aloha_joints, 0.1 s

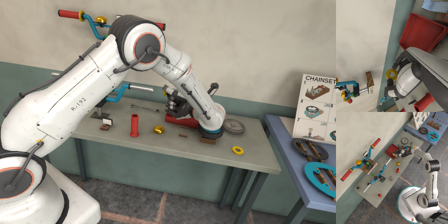R joints 23 45 92 52 96 -31, 697 44 978, -6 98 21, 71 19 -68, 24, tips 23 34 155, 24 97 156, 9 62 99, -14 58 89, -30 56 80. Torso joints 463. Base. Camera -29 -403 1377, 74 42 -52, 54 -83 10
[0.401, 0.782, 1.605, 0.902, 1.667, -0.544, 0.18, 0.023, 0.034, 0.155, 0.024, 0.097, 0.156, 0.009, 0.062, 0.099, -0.014, 0.058, 0.089, -0.030, 0.056, 0.080, 0.463, 0.000, 0.000, 0.000]

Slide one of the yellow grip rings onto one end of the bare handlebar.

[0.354, 0.818, 1.625, 0.936, 1.728, -0.545, 0.07, 0.024, 0.038, 0.153, 0.025, 0.092, 0.155, 0.009, 0.062, 0.100, -0.014, 0.058, 0.089, -0.029, 0.056, 0.080, 0.463, 0.000, 0.000, 0.000]
